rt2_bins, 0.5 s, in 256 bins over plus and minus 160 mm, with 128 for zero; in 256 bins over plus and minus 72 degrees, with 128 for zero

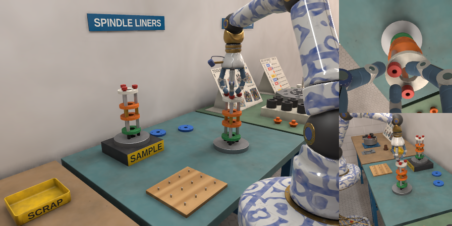R 473 -265 1072, 0 0 -100, 51 -86 0, 32, tips 0 -24 147, 21 12 147, -21 12 147. Base. Camera -55 589 1289, 69 -66 -29, -70 -71 -4

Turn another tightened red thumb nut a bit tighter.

0 128 129 117 128 128 128 198 128 128 128 128 128 128 128 128 128 128 128 128
